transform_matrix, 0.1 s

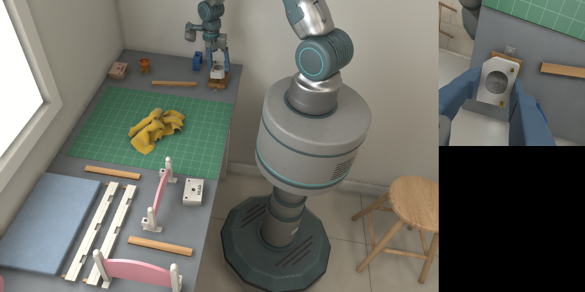R 511 28 64, -8 0 -100, 72 69 -6, 55. Base. Camera -478 821 958, 51 -45 -73, -62 -78 5
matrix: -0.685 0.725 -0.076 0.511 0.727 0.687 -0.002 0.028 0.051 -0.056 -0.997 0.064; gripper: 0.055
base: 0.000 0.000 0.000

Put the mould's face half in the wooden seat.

matrix: -0.677 0.732 -0.077 0.512 0.735 0.678 -0.007 0.028 0.047 -0.062 -0.997 0.053; gripper: 0.046
